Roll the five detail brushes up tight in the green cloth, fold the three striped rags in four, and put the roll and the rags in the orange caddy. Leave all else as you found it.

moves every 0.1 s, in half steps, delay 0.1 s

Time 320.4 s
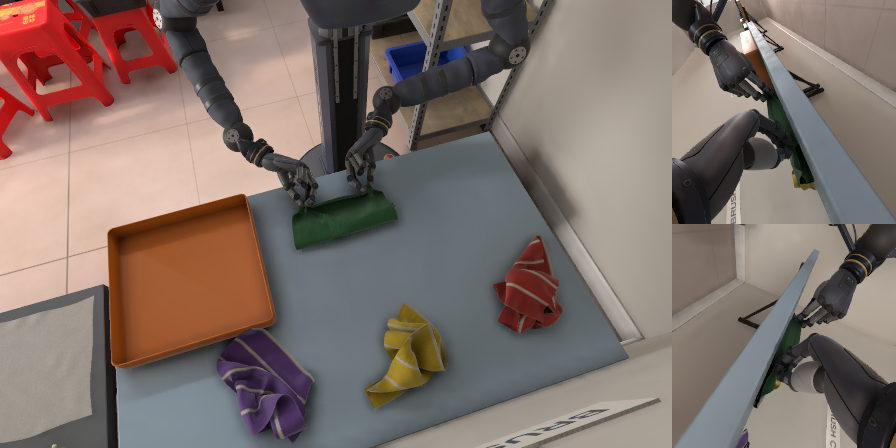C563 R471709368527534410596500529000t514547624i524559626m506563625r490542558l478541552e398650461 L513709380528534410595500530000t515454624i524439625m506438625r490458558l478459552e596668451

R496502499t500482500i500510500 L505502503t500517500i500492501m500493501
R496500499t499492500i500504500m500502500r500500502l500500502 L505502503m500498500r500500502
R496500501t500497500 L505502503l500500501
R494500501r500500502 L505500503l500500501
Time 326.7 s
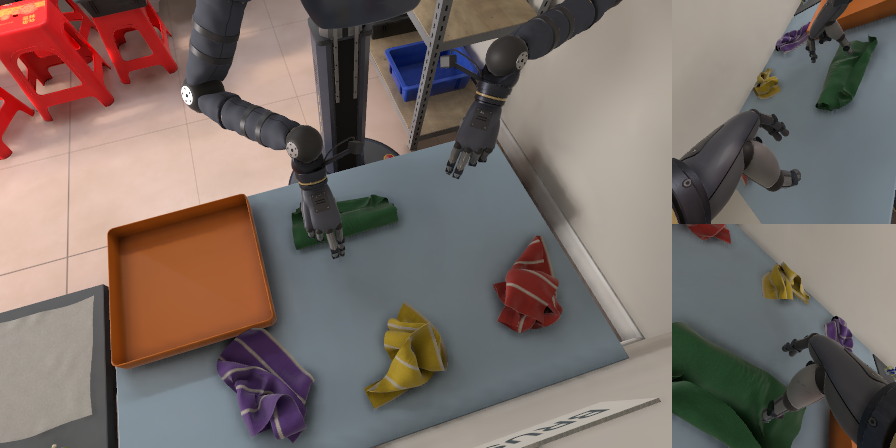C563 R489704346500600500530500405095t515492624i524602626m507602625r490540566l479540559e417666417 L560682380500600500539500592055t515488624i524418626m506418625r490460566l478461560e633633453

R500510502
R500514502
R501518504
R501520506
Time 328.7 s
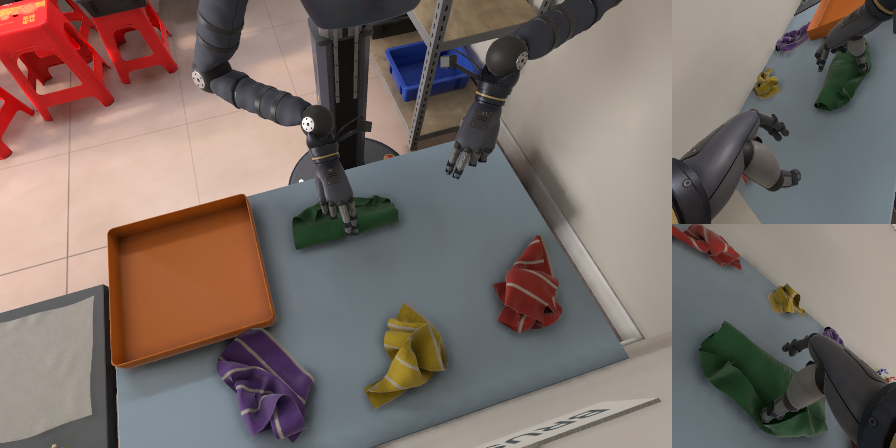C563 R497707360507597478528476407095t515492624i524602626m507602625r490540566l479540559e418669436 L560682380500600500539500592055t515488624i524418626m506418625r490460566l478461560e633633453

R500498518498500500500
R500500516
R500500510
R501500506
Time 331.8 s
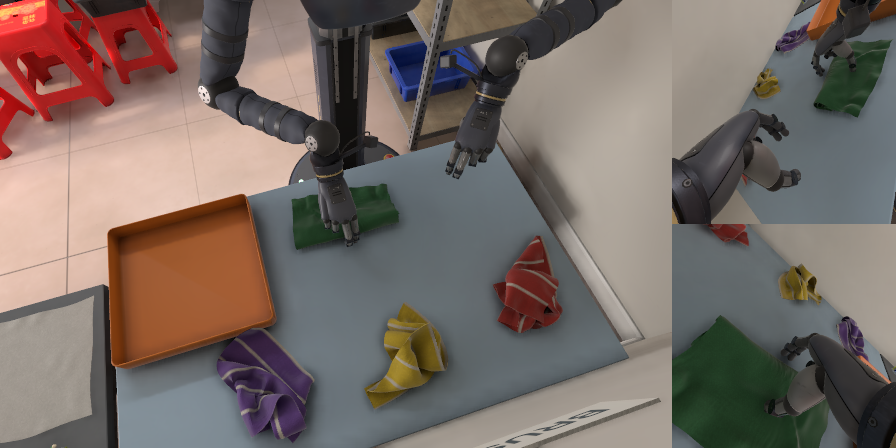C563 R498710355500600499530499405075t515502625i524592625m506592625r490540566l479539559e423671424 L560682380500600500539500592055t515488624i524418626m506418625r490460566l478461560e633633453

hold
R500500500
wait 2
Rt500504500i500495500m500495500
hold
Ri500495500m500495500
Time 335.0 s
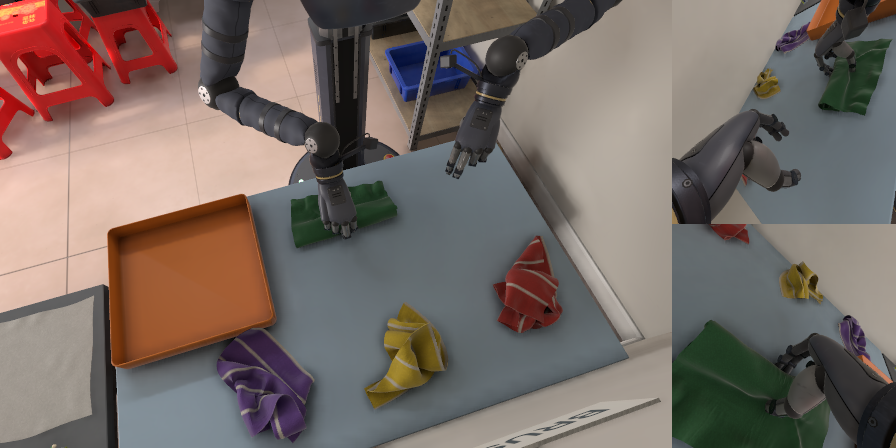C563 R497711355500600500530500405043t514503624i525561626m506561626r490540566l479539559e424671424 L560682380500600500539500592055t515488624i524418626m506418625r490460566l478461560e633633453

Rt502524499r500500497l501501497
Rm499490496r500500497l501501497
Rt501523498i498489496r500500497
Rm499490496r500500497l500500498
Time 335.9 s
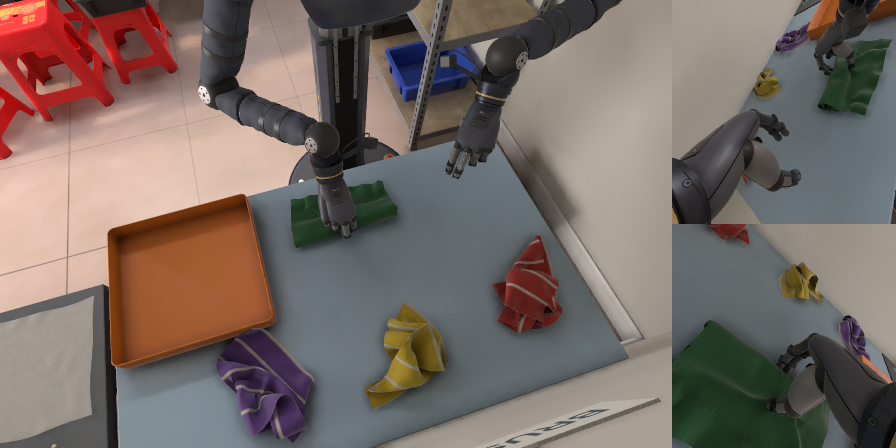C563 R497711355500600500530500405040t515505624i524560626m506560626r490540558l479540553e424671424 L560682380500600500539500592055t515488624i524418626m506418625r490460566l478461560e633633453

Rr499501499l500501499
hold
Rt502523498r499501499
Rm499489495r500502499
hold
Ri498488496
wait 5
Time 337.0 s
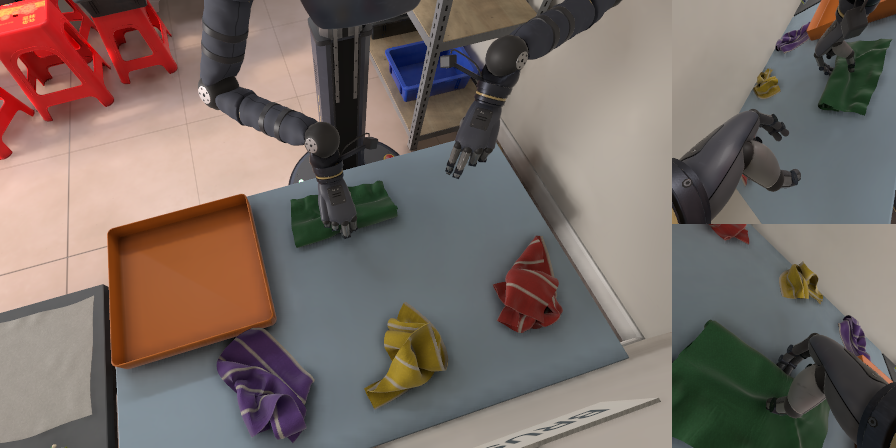C563 R497711355500600500530500405040t515506624i523560626m506560626r490543556l478542551e424671424 L560682380500600500539500592055t515488624i524418626m506418625r490460566l478461560e633633453

hold
hold
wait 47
R500500500
R498498500
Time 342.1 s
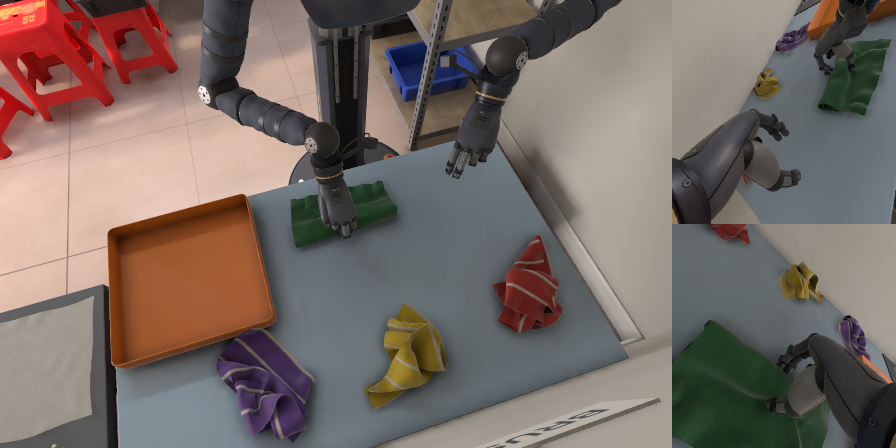C563 R497711355500600500530500405039t515506624i523560626m506560626r490543556l478542551e424671424 L560682380500600500539500592055t515488624i524418626m506418625r490460566l478461560e633633453

R498494500
R498490500
R498490500t501523498i499489497m500489496
R498490501t501521498m500489496
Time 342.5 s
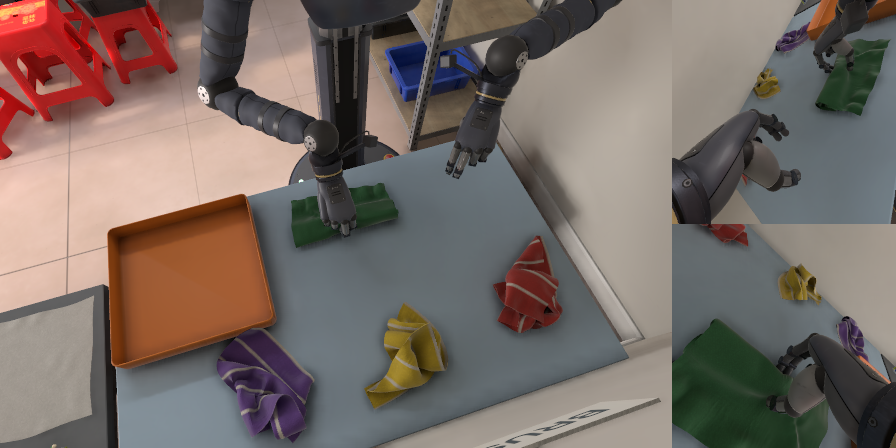C563 R497709355500600500530500405034t515509624i523557625m506559625r490543556l478542551e423670423 L560682380500600500539500592055t515488624i524418626m506418625r490460566l478461560e633633453

R498486501t501522498i499490497
R498482501t501522498i498489497m500487495
R498480501
R495476503t502523497i498488496m499486494
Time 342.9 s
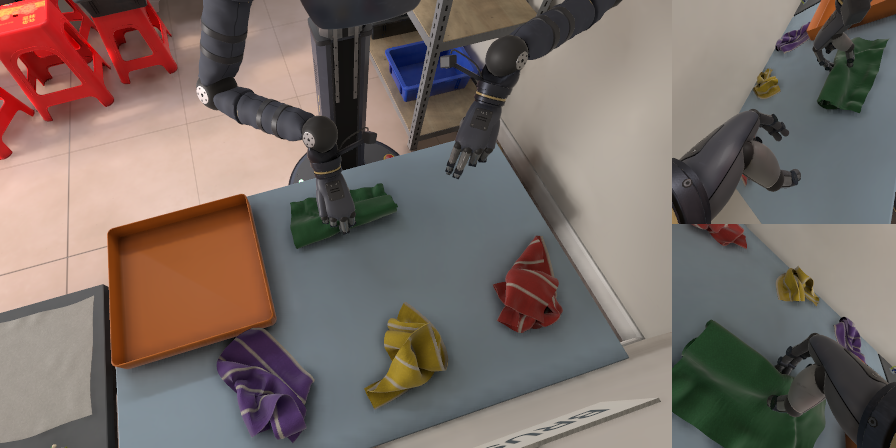C563 R497706355500600500530500405033t514510624i524556626m507559627r490543556l478542551e423670423 L560682380500600500539500592055t515488624i524418626m506418625r490460566l478461560e633633453

R495474505e491494494
R492472506t503524497i497488496m498485494e490494491
R492470506
R493468504
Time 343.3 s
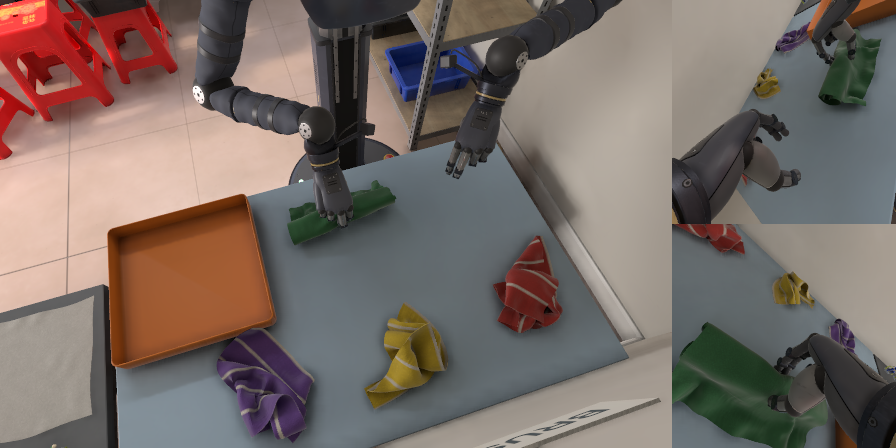C563 R495700356500600500530500405032t513510624i524556626m507559628r490543556l478542551e421669422 L560682380500600500539500592055t515488624i524418626m506418625r490460566l478461560e633633453

R493468504t502524496i498489496m499483492
R492470506
R492472506t501515497i499495499m499488495
R495476505t501506499i499496499
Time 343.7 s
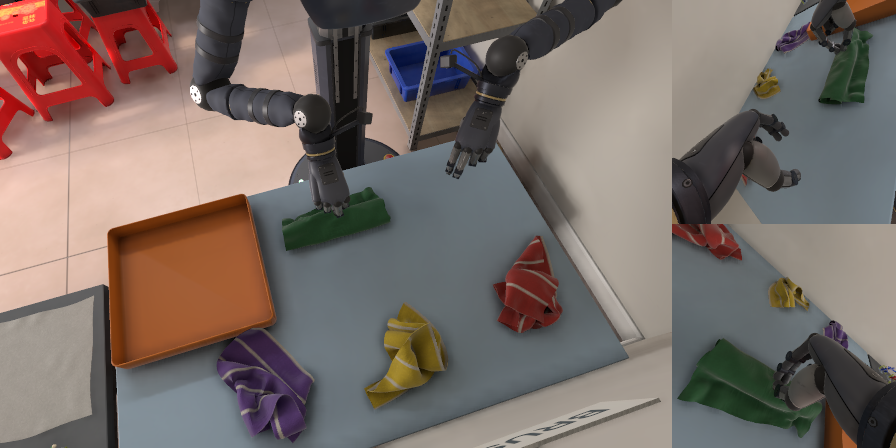C563 R494694357500600500530500405000t516532621i522543622m506544621r490543556l478542551e420669421 L560682380500600500539500592055t515488624i524418626m506418625r490460566l478461560e633633453

R495482503t499495503i502504502m501504504r500497510l501497509
R498490501t499498503i502503501m501504504
Rt499502502i502507502m501508503
Rt500506501l500500502
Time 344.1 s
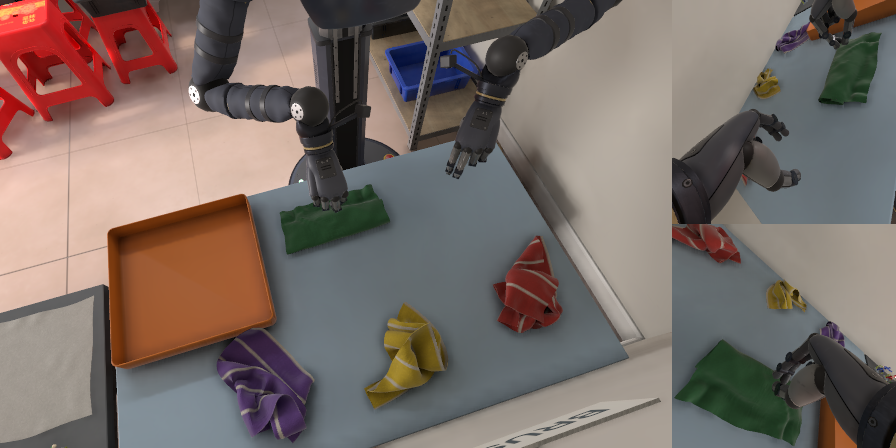C563 R493690358500600500530500405001t515530624i523546624m507546625r490540565l479539559e420668420 L560682380500600500539500592055t515488624i524418626m506418625r490460566l478461560e633633453

Rt500502500i502517502m500514500
R498500501500496500500t500491500i502520501m499517500 L496500499500502500500
R494500501500490500500t500482500i501523501m500526501 L492502500500506500500
R487500501500484500500t500480500i500521500m500521501 L486504499500508500500
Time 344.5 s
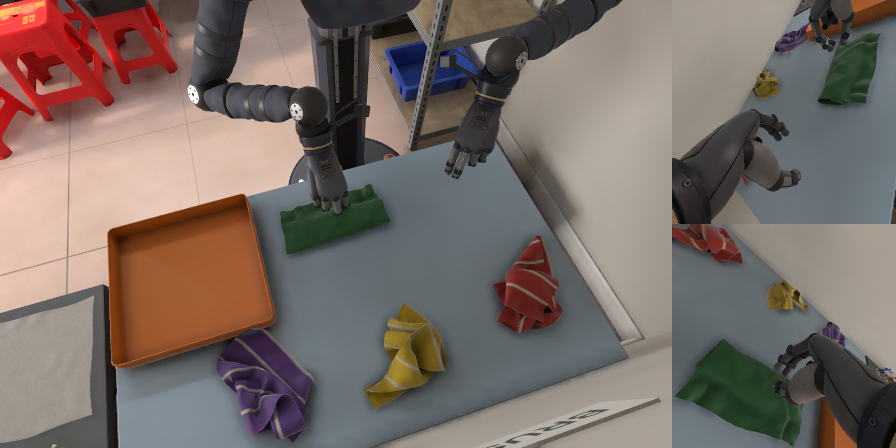C563 R493690358500600500532500405019t515529624i525564626m506562625r490540566l479539560e419668420 L560682380500600500540500592055t515488624i524418626m506418625r490460566l478461560e633633453

R485500503500478500500i498515499m500516500 L480504499500512500500
R481500502500470500500 L473506500500516500500
R477498503500466500500 L469508499500518500500
R475498502500464500500 L468508497500518500500
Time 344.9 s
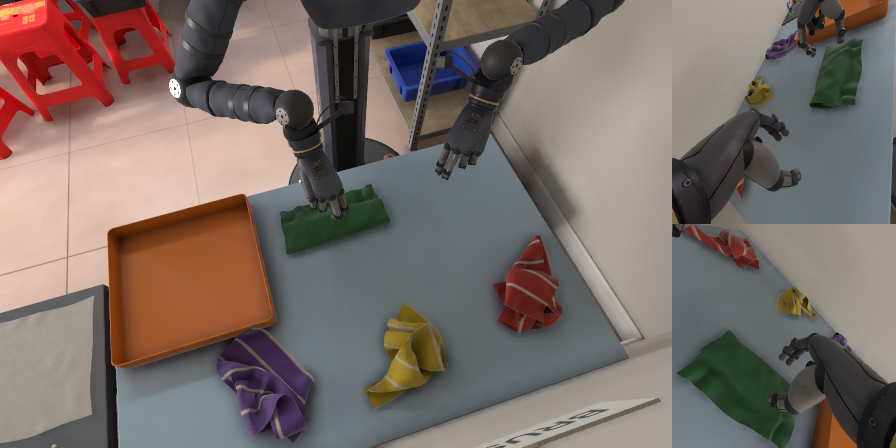C563 R489690358500600500549500413054t515512624i523582625m506581625r490540566l479539560e411663419 L555684380501600500549500587055t515488624i524418626m506418625r490460566l478461560e632634451

R477498503500462500500 L466508496500520500500
R477498503500460498500 L466508498500520500500
R475500502500460498500 L467508499500520500500
R475500502500462500500 L467508499501520502500
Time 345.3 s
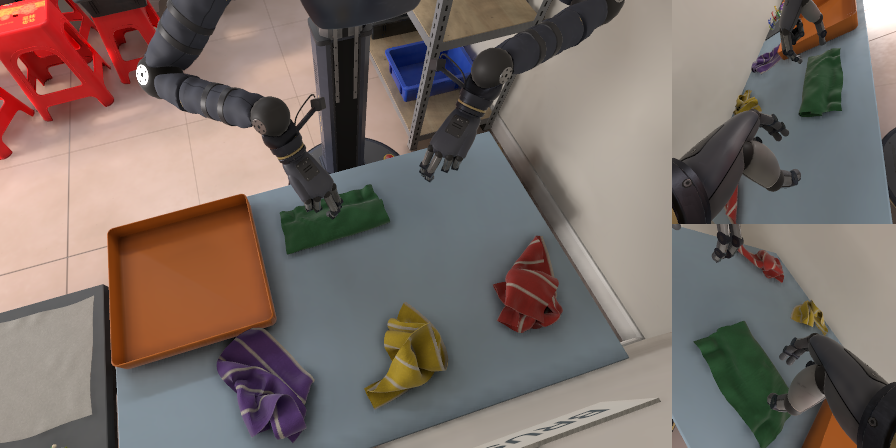C563 R484690359500600500572500431055t515512624i523582625m506582625r490540566l479539560e398653415 L548685380501600500561500579055t515488624i524418626m506418625r490460566l478461560e629636445

R477500503500462500500 L466508498500520502500
R478502505502462500500 L464510498500520500500
R478504505502462500500 L459512499500522500500
R478508505500462500500 L453514497500522500500
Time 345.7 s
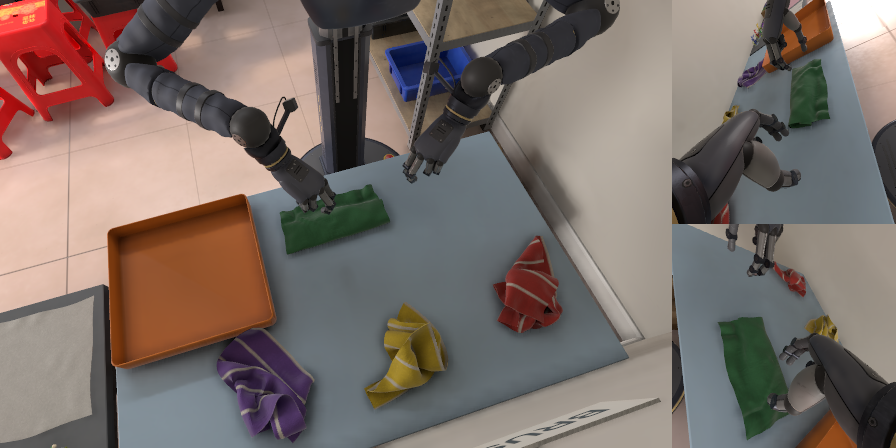C563 R479690360500600500589500455055t515512624i523582625m506582625r490540566l479539560e389641411 L540688379500600500573500569055t515488624i524418626m506418625r490460566l478461560e626638440

R480512508500462500500 L449516498500522500500
R482514508500462500500 L447518498500522500500
R484516509500460498500 L443520499500522500500
R483518510500460498500 L443522499500522502500
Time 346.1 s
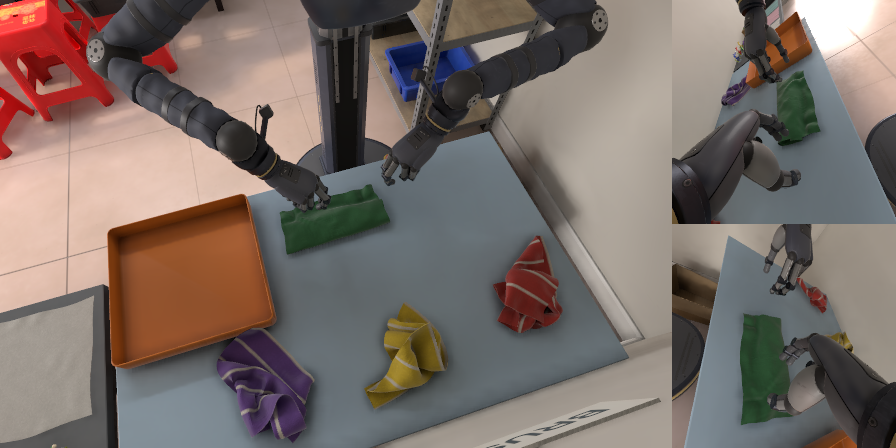C563 R475693361500600500598500482055t515512624i523582625m506582625r490540566l479539560e386633408 L529691379500600500583500555055t515488624i524418626m506418625r490460566l478461560e620642432

R483516510500462500500 L443522499500522502500
R484516509500462502500 L443520497500522500500
R486520509500462500500 L445522498500522500500e460506460
R488526507502468500500 L449528497500520500500
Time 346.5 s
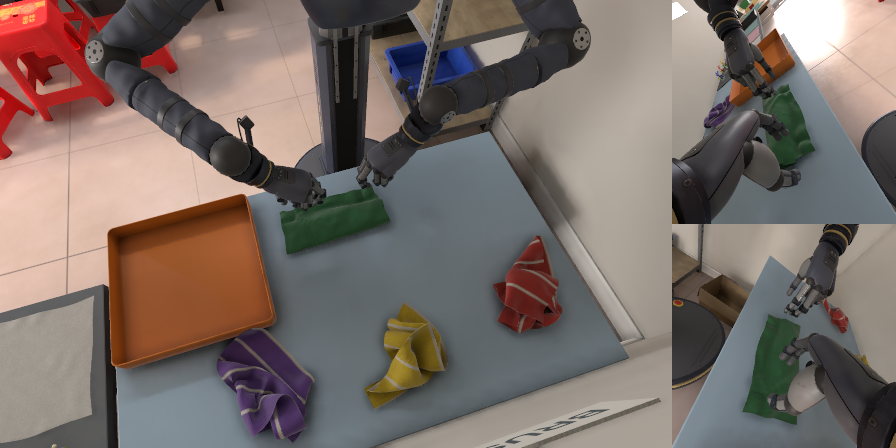C563 R471697363500600500599500511055t515512624i523582625m506582625r490540566l479539560e386633405 L516696378500600500591500540055t515488624i524418626m506418625r490460566l478461560e611645424

R488532506500474500500 L457536498500516500500
R493538504500482500500 L466540498500510500500
R495540505500488500500 L474540498500506502500
R499538504 L482538498
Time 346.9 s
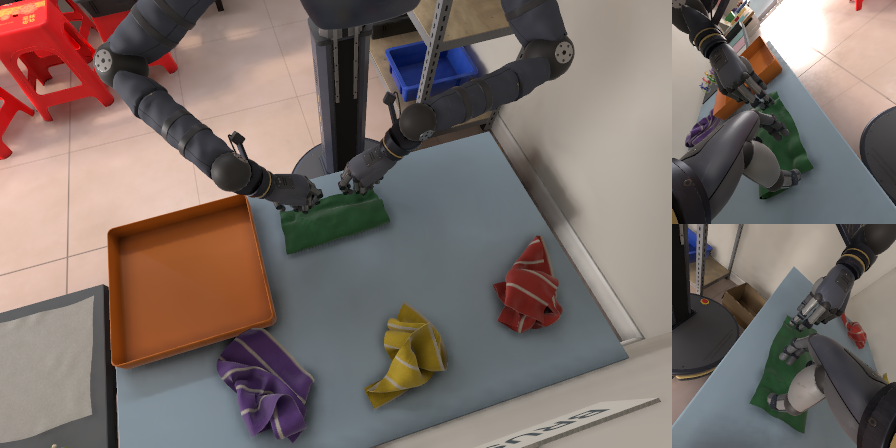C563 R469704365500600500596500528055t515512624i523582625m506582625r490540566l479539560e389636405 L507704378501600500595499531055t515488624i524418626m506418625r490460566l478461560e602647419

R500530502 L490532498
R500520500 L496520499
R500510500 L498510500
R500504500
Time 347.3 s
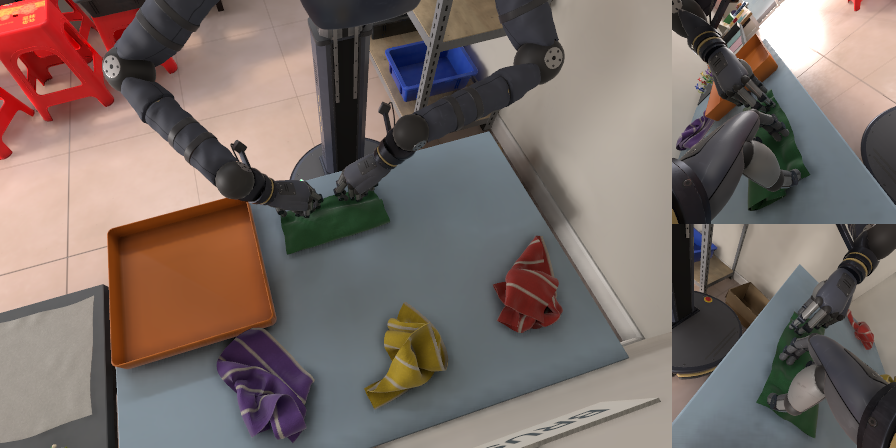C563 R469710365500600500596500530055t515512624i523582625m506582625r490540566l479539560e391639405 L505710377500600500595500530055t515488624i524418626m506418625r490460566l478461560e599650419

hold
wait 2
R500504500 L498504500
R500510500 L494510499
R500512500 L494510499
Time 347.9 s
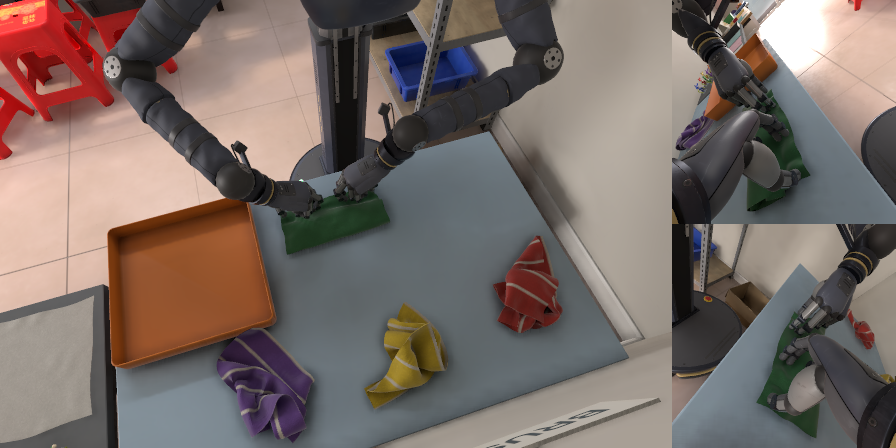C563 R469710365500600500596500529055t515512624i523582625m506582625r490540566l479539560e391640405 L505711377500600500595500530055t515488624i524418626m506418625r490460566l478461560e599650419

R500510500 L496508499
R500506500 L500506500
R500508500 L502508500
hold
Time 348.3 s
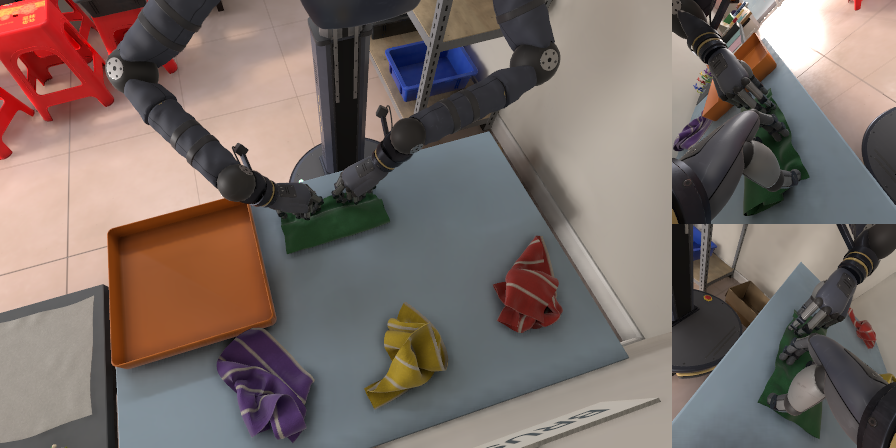C563 R469712365500600500596500529055t515512624i523582625m506582625r490540566l479539560e392641405 L504712377499600500595501530055t515489624i524419626m506418625r490460566l478461560e597651419

R498506500t500503500i500498500m500499500 Lt500497500i500502500m500501500
Rt500506500i500495500m500496500 Lt500494500i500505500m500505500
R500506500
Ri500495500m500496500 Li500505500m500505500
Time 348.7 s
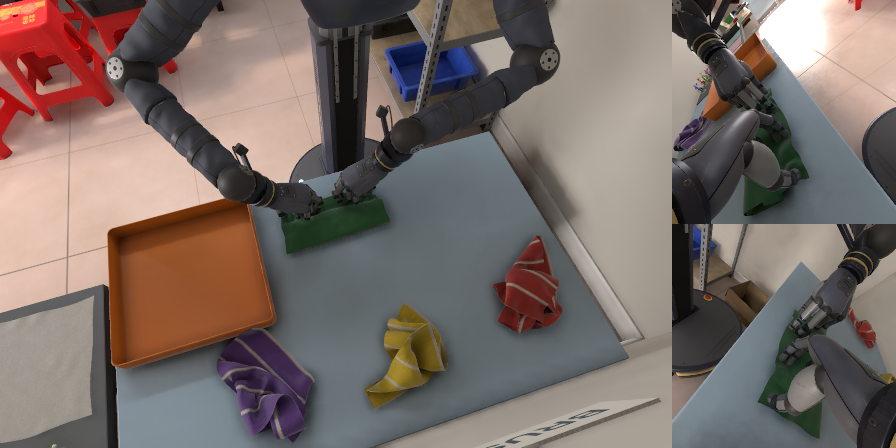C563 R469712365500600500596500529052t515513624i523580625m506580625r490540566l479539560e392641405 L504712377499600500595501530052t515487624i524420626m506421625r490460566l478461560e597651419

Rt500505500m500496500 Lt500495500i500505500m500505500
Ri500495500m500496500 Li500505500m500505500
Rt500504500m500496500 Lt500496500i500505500m500505500
Rt500504500i500496500m500496500 L502508500t500496500i500506500m500505500
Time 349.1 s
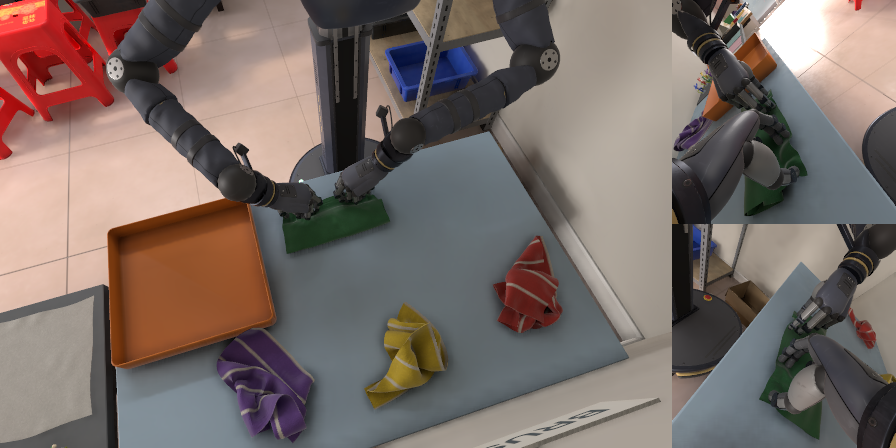C563 R469712365500600500596500529045t515516624i523577625m506575625r490540566l479539560e392641405 L504712377499600500595501530044t515483624i524421626m506427625r490460566l478461560e597651419

Rt500505500i500496500m500496500 Lt501496500m500505500
Ri500495500m500496500 Lt501496500i500506499m500505500
Rt501505500m500496500 Lt501495500i500502499m500505500
R498506501t501505500i500495500m500496500 Lm500505500
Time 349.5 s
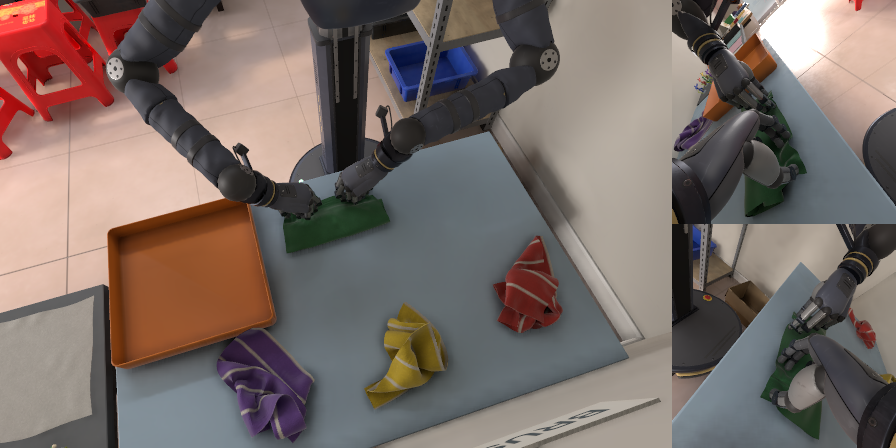C563 R469712365500600500596500529039t514519624i524575625m506570625r490540566l479539560e392641405 L504712377499600500595501530037t515481624i524424626m506433625r490460566l478461560e597651419

Ri500495500m500496500 Lt500496500m500505500
Rt500505500i500495500m500496500 L500506500t500495500m500505500
Rt500505500i500495500m500496500 Lm500505500
Rt500505500i500494500m500496501 Lt501495500m500505500
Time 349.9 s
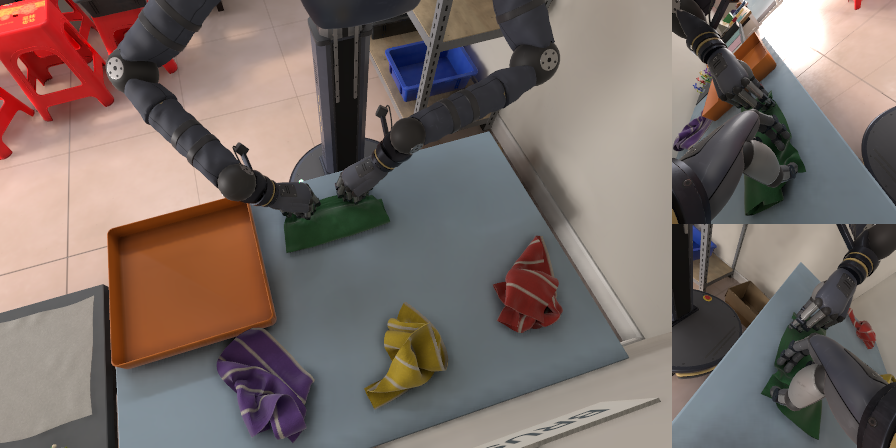C563 R469712365500600500596500529030t515523624i524571626m506565625r490540566l479539560e392641405 L504712377500600500595500530031t514478624i524424625m506438625r490460566l478461560e597651419

Rt500505500i500494500m500496501 L502508499t501495500m500506500
Rt500505500i500493500m500495500 Lt500495500m500506500
R496508499t500505500i500498500m500494500 Lt500495500m500501500
Rt500505500m500494500 Lt500495500m500500499
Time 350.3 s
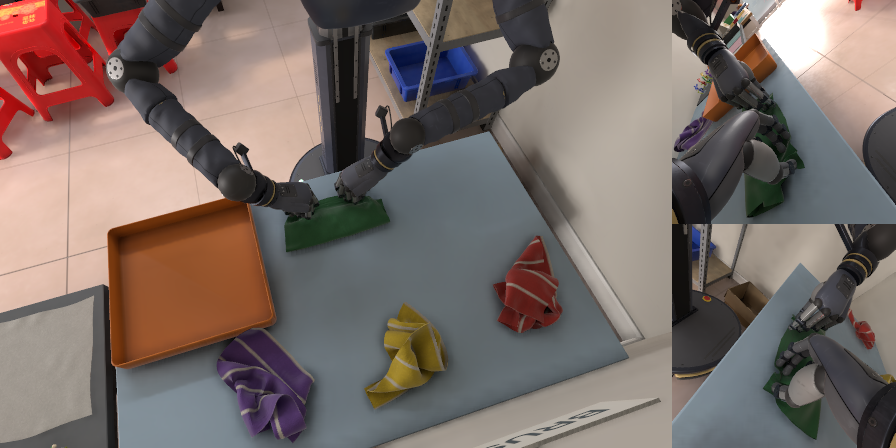C563 R469712365501600500596499529020t515529625i524568626m506560626r490540566l479539560e392641405 L504712377499600499595501530024t515472624i524424625m507442626r490460566l478461560e597651419

Rt500505500i499499499m500495500 L506510501t500495500
Rt500505500m500494500
R496506499t500505500m500494500 Lt500495500
Rt500505500m500494500 Lt500495500
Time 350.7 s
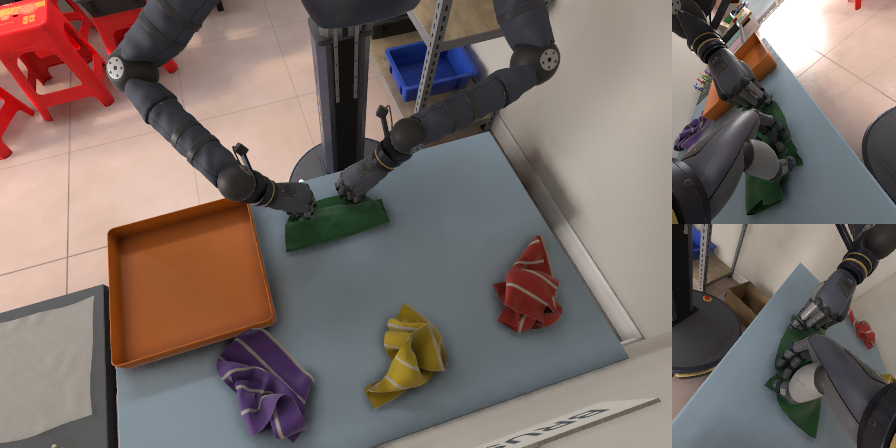C563 R469712365501600500596499529012t515534625i523568626m506553626r490540566l479539560e392641405 L504712377500600500595500530020t515468625i524424625m507441625r490460566l478461560e597651419

Rt500506500m500495500 L500508500
Rt500506500 Lt500494499
Rt500507499 Lt500494499
Rt500508499 Lt501494499
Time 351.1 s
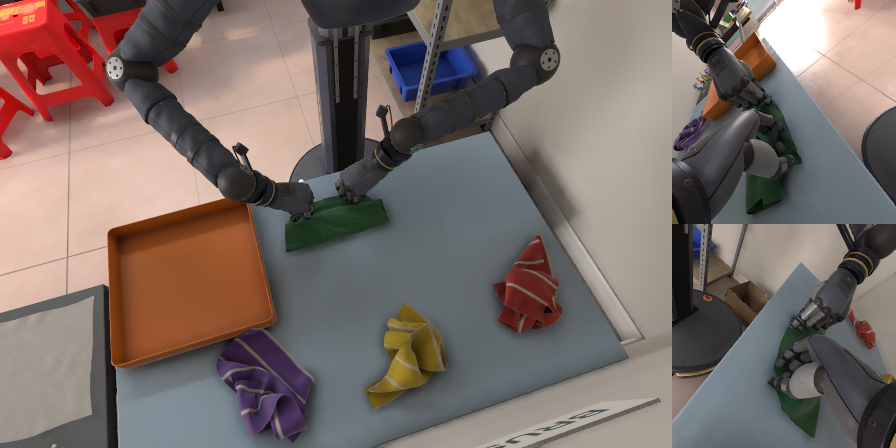C563 R469712365500600500596500529005t515538625i523567626m506548626r490540566l479539560e392641405 L504712377500600500595500530017t514465625i524424625m507441625r490460566l478461560e597651419

Rt500508499
Lt501496500
Rt500505499i500499500m500498499
Rt501508497i500496499m500495498r500500499l500500499 Lt500496500
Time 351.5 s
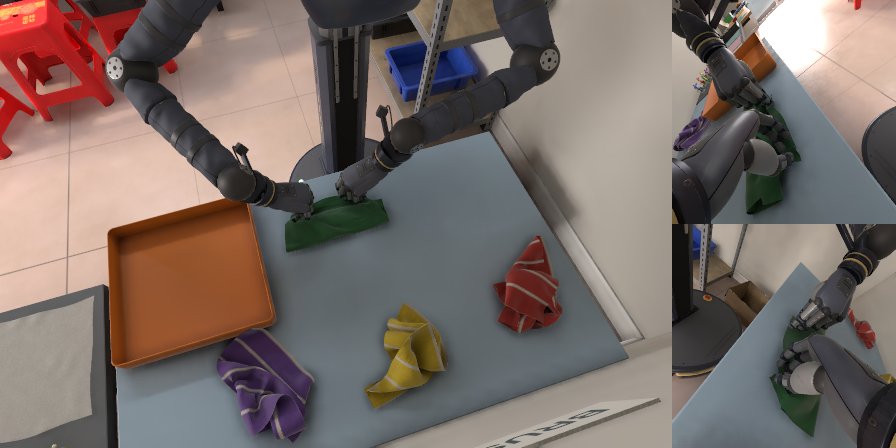C563 R469712365500600499596500529000t515543625i523567626m506548626r490540566l479539560e392641405 L504712377500600500595500530013t515461624i524424625m507441625r490460566l478461560e597651419

Rt501513494i500493498m499493496r500500497l501500497 Lt500496500
Rt501515493i499493498m499492495 Lt500494500
Rt500513494r500500497 Lt500494500
Rm499495497r500500497l501501497
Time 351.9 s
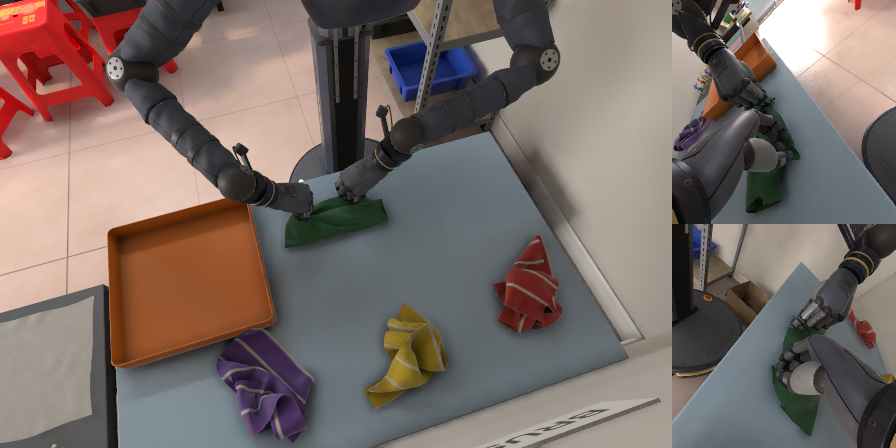C563 R469712365500600500596500529000t518551622i523562624m506543623r490540563l479539557e392641405 L504712377500600500595500530010t515458625i524424625m507441625r490460566l478461560e597651419

Lt501497498i500501500m500501499
R500504500t498506498r500500497 Lt501491497i499506500m499506499r500500499l500500499
R500506500r500501497l500500498 Lt502486495i499508500m499508498r500500497l501500497
Rl500500498 L500508500t502485494i499508499m499508497
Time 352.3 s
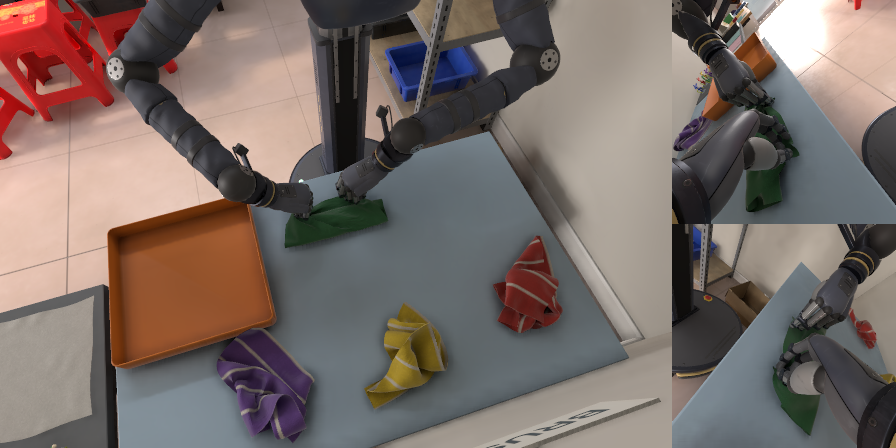C563 R469712365500600500596500529000t517552621i523562624m505541622r490540560l479540554e392641405 L504712377500600500595500530004t515454624i524427625m506443625r490460565l478461559e597651419

Rr500501497l500500498 Lr500500497
Rl500501498 L502508500t500489495m500507497r500500497l501499497
R500508500r499501498 Li500501500
L504508499r500500497
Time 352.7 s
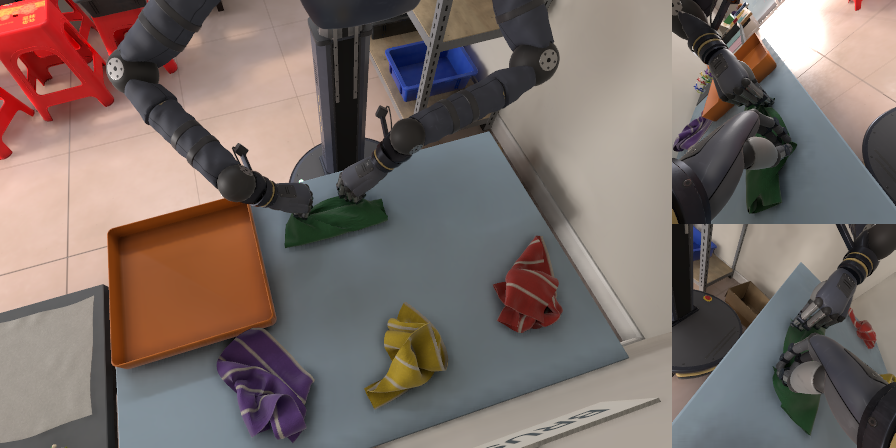C563 R469712365501600500596499529000t517553622i523562624m505541622r490541557l479540552e392641405 L504712377499600500595501530000t518448622i523433624m506444624r490460561l479460555e597651419

R500506500r500502499l500501499 Lr500499497l500500498
Ll500500498
Lr500499497l500500498
L502510500l500499498
Lr500499498
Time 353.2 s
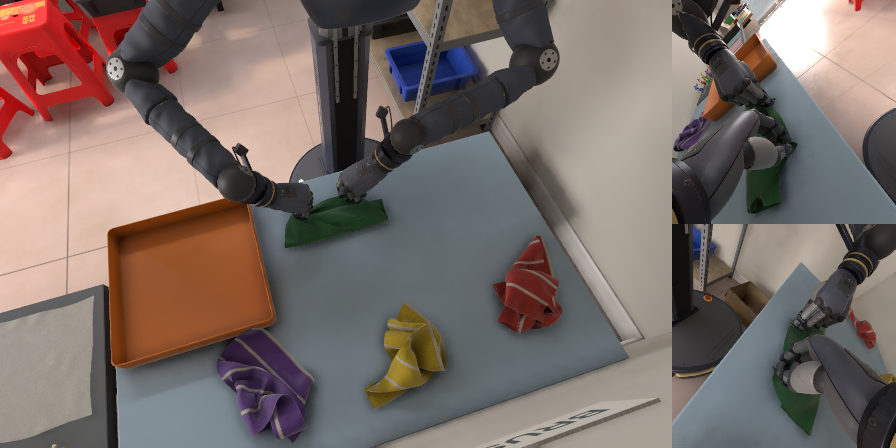C563 R469712365501600500596499529000t517552622i523562624m505541622r490543556l478541551e392641405 L504712377499600500595501530000t518448622i523433624m506444624r490459557l479460552e597651419

hold
L504508501r499499499l500499499
R500508500 L502508500r499499499
hold
R502506500
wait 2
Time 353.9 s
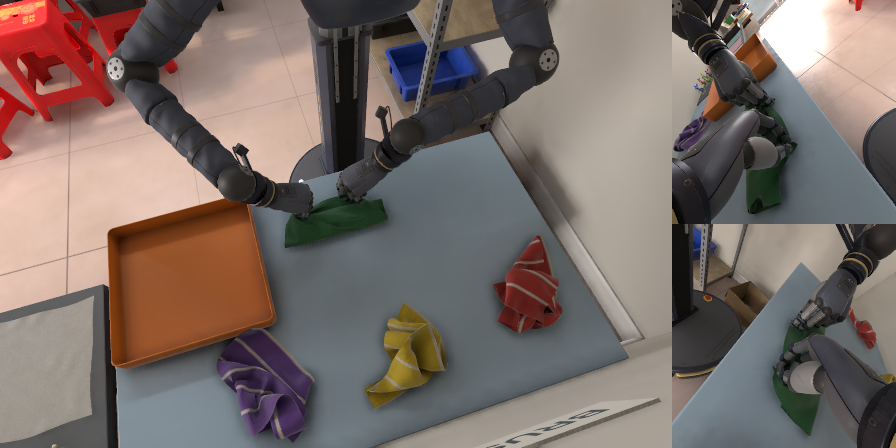C563 R469712365500600500596500529000t517552622i523562624m505541622r490543556l478541551e392641405 L504712377499600499595501530000t518449622i523433624m506445624r490457556l478458550e597651419

L502510499
hold
L502508500
hold
R502508500
L500508500
R502506500
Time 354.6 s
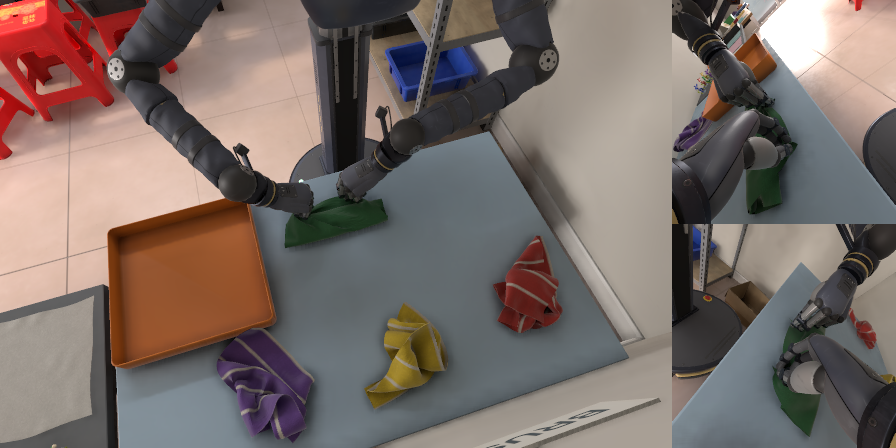C563 R469712365501600500596500529000t517552622i523562624m505541622r490543556l478541551e392641405 L504712377499600499595501530000t519449622i523434624m506445624r490457556l478458550e597651419

hold
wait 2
L500508498
R502504500
hold
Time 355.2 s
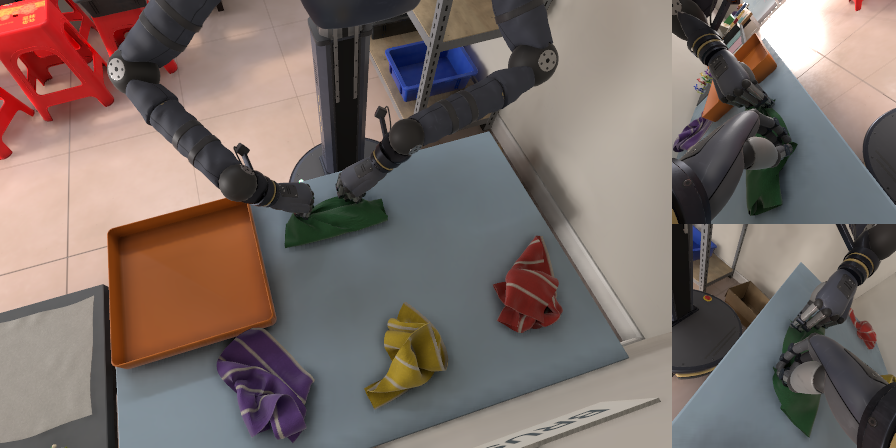C563 R469712365500600500596500529000t517552622i523562624m505541622r490543556l478541551e392641405 L503712377499600500595501530000t519449622i523434624m506445624r490457556l478458550e597651419

R500506500
R500506500
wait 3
R500502500 L502506499
R499498498501500502500 L504502499
R497492495 L507496497502500499500
R497486493504500501500 L507488497504500499500
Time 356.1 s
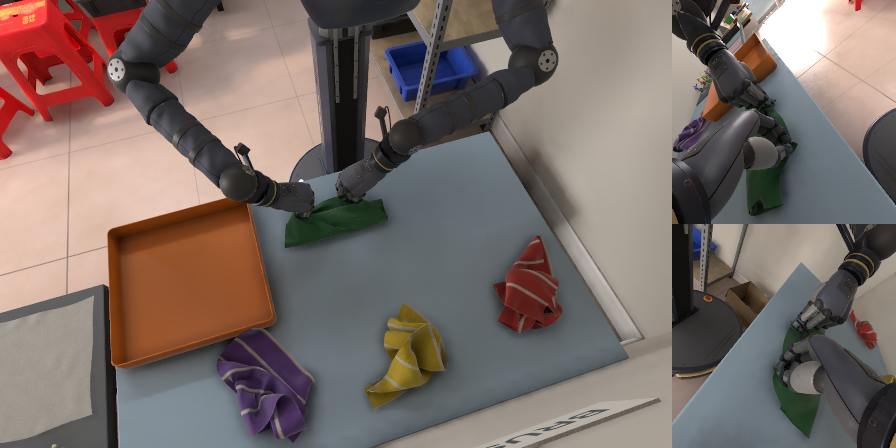C563 R469712365500600500596500530000t517553621i523562624m505541622r490543556l478541551e392641405 L503712377499600500595501530000t519449622i523433624m506445624r490457556l478458550e597651419

R497480493504500501500 L507480496504500499500
R497478493504500501500 L507478496504500499500
R498476491506498501500m500499500r499500500 L508476494506500501500
R498476489507498504500 L508476492508500502500
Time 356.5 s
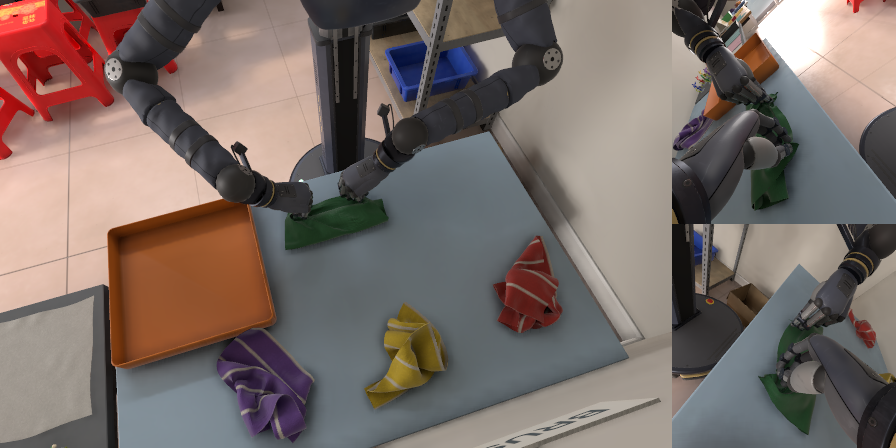C563 R469708364499600503596500530000t517553621i523562624m505541622r490543556l478541551e392640403 L505709376500600503595499530000t519448622i523433624m506445624r490457556l478458550e598649417

R499476485505500503500 L510478490508500502500
R499476485508500502500 L511478488508500502500
R500478484508500502500m500503499 L509478486508500502500
R502480484508500502500 L509478486508500502500
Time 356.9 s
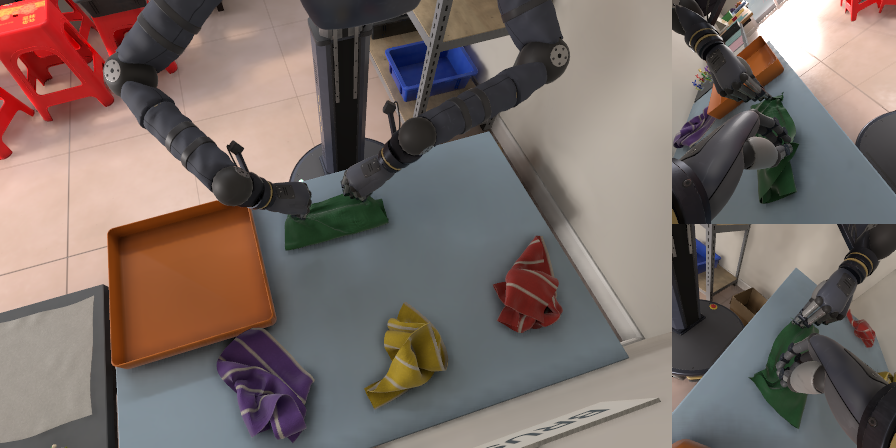C563 R468703361497600508595500530000t517553621i523562624m505541622r490543556l478542551e393639400 L507704374498600509595499530000t519448622i523433624m506445624r490457556l478458550e599646415

R502480482509500504500t498497501i501500500m501506502r500501498l500501499 L507478485507500504500
R503478480509500504500t498494502i501501501m501506504r500500501l500500501 L510480484509500504500
R503480480508500502500r500499503l501499502 L510482482510500502500
R503484480508500502500l501499503 L508482481510500502500
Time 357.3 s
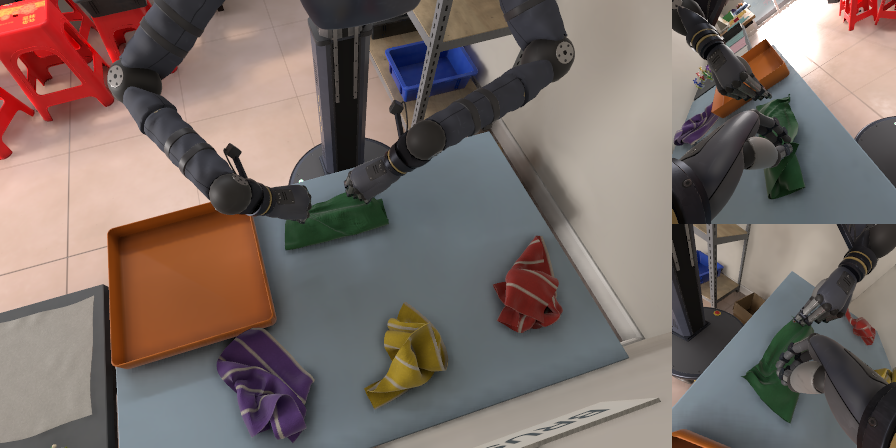C563 R469698357495599515595500530000t518552622i524564625m506544622r490543555l478542550e396640396 L509699371496599515595499530000t519448622i523433624m506445624r490457556l478458550e600644413

R505486479509500504500m500504502r500499503l501499503 L509486479510500502500
R505488477509500504500r500499502 L509488478508500502500
R508490475510500502500 L510490476510500502500
R508490475510500502500 L508490475509500504500
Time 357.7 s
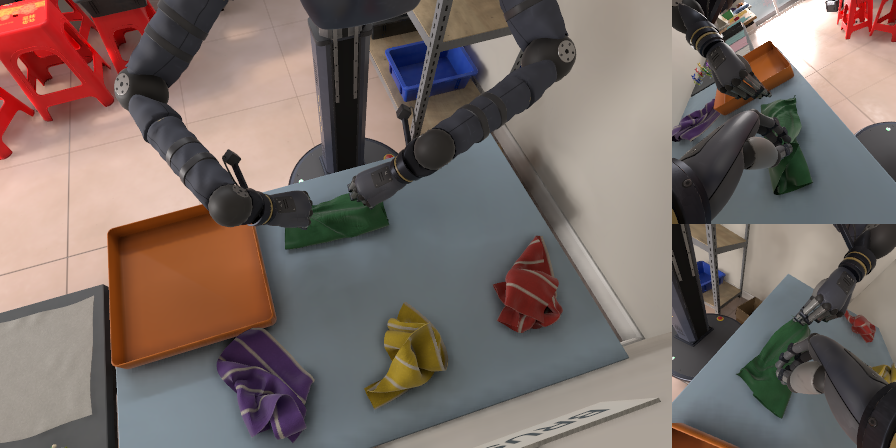C563 R469695353493597521595500530000t518551622i524564625m505544623r490542559l478541554e400641391 L511696367495598522595499530000t519448622i523433624m506445624r490457556l478458550e598642410

R507490477509500504500r500500501 L507490477507500504500
R506492481507500504500l500500501 L507492479508500502500
R506494485506500501500 L506494485506500501500
R503494488504500501500 L504496491504500501500
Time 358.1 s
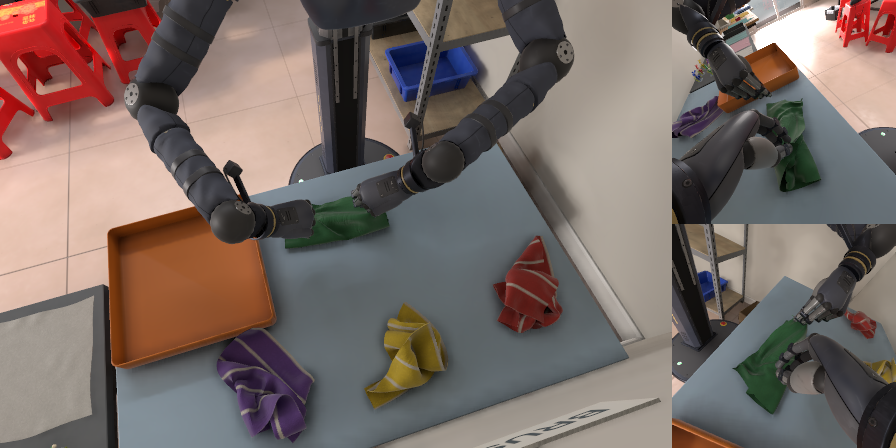C563 R471693348491596528595500530000t518551622i524564625m505545623r490541560l478540554e406641386 L512693362492596528596499530000t519448622i523433624m506445625r490457556l478458550e596641408

R501496494 L503496495
R500498498l501500500
hold
hold
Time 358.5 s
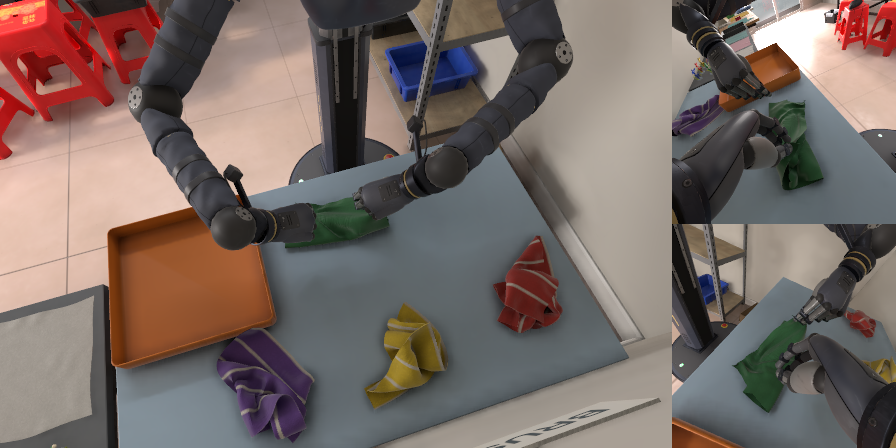C563 R471692346490595530595500530000t518551622i524564625m505545623r490541561l478540555e408641384 L513693360492595530596499530000t519448622i523433625m506445625r490457556l478458550e595640407

hold
R501502504m501504502
R500502508496500499500t497489503i500503500m501511503r500499501l500500501
R501504515492500498500t497477503i500509500m501523503r500499503l501499503
R499506520491500496500t498473502i500512500m501527503r500498504l500499504
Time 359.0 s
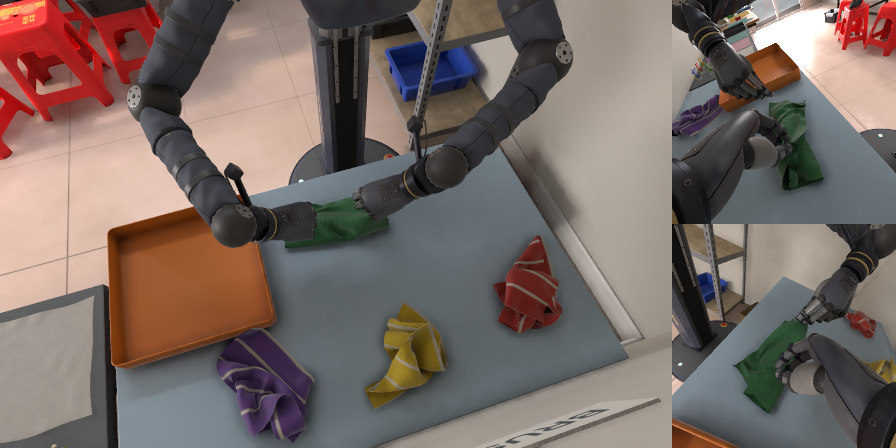C563 R471693348491596528595500530000t518548623i524565625m506549624r490541561l479540555e407642385 L513693360492595530596499530000t519448622i523433625m506445625r490457556l478458550e595640407

R501508529487502495500t498473500i500510500m500519500l500499503
R501510533485502494500m500513499r500500502
R502512535485500494500l500500501
R502512535485500494500t500497500m500504500r500501501
